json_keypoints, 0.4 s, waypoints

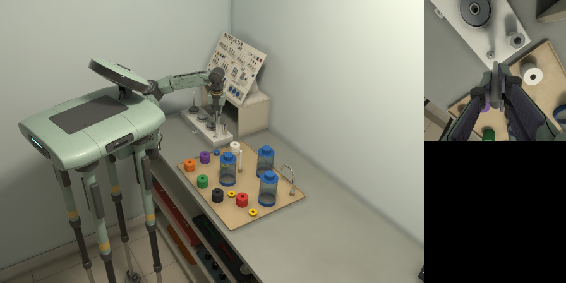R 659 -38 173, 0 -1 -100, 60 -80 0, 9. Base. Camera -608 -1247 1243, 59 57 -57, 70 -71 0
{"arm": {"points": [659.0, -36.8, 292.9, 649.9, -26.1, 172.8, 667.1, -48.9, 172.9]}, "base": [0.0, 0.0, 0.000]}

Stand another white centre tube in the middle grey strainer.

{"arm": {"points": [714.3, 101.6, 301.2, 707.2, 108.9, 181.2, 720.8, 94.2, 181.2]}, "base": [-0.2, 0.1, 0.000]}
